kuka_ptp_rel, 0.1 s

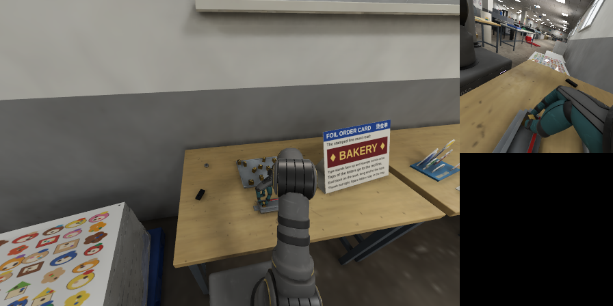R joints 10 35 -17 93 33 93 -116, 375 -70 38, -44 2 -90, 6 100 -1, 3, tips 13 28 104, 13 50 105, 5 38 52. Torso joints 462. Base. Camera 24 143 626, 76 -14 -63, -18 -98 0

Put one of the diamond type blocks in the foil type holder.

GRIP(0.0)
SET_thumb({thumb_x -1.1, thumb_y -5.3, thumb_z 2.2})
SET_index({index_x -1.0, index_y 5.1, index_z 3.2})
